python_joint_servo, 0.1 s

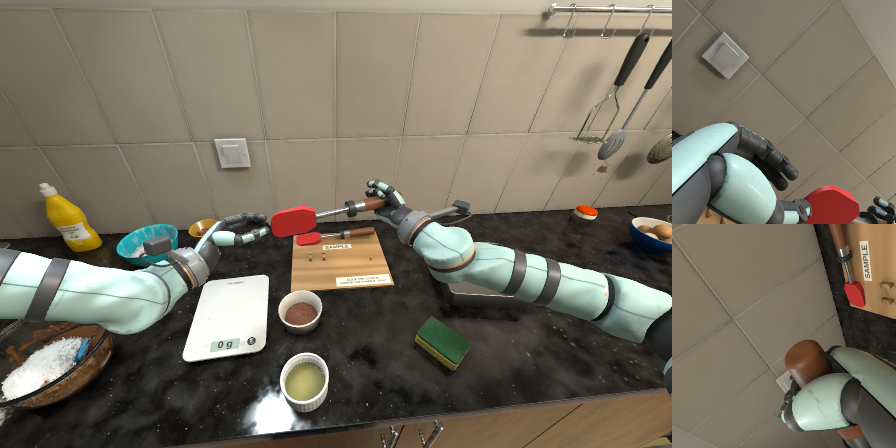R joints 54 61 -54 114 -20 -33 -75, 572 -128 332, 56 43 71, 64 32 -70, 0, tips 10 53 91, 18 34 60, 4 31 58. L joints 105 68 -123 124 116 56 49, 497 84 284, 22 -97 5, -97 -22 6, 19, tips 12 -24 104, 18 -55 105, 3 -55 105. Torso joints 329. Base. Head -6 33. Camera 108 -9 565, 80 -8 -59, -10 -100 0
right.servo_j([0.937, 1.064, -0.935, 1.991, -0.355, -0.571, -1.307])
right.gripper.move(0.000)
right.move_thumb(0.010, 0.053, 0.091)
right.move_index(0.018, 0.034, 0.060)
right.move_middle(0.004, 0.031, 0.058)
left.servo_j([1.833, 1.184, -2.138, 2.156, 2.027, 0.973, 0.860])
left.gripper.move(0.019)
left.move_thumb(0.012, -0.024, 0.104)
left.move_index(0.018, -0.055, 0.105)
left.move_middle(0.003, -0.055, 0.105)
torso.move(0.329)
base.move(0.000, 0.000, 0.000)
head.move(-0.098, 0.580)

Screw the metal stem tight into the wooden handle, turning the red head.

right.servo_j([0.937, 1.064, -0.934, 1.991, -0.352, -0.572, -1.305])
right.move_thumb(0.013, 0.075, 0.071)
right.move_index(0.017, 0.033, 0.055)
right.move_middle(0.004, 0.032, 0.056)
left.servo_j([1.835, 1.167, -2.134, 2.152, 2.041, 0.982, 0.845])
left.move_thumb(0.013, -0.023, 0.104)
head.move(-0.097, 0.580)
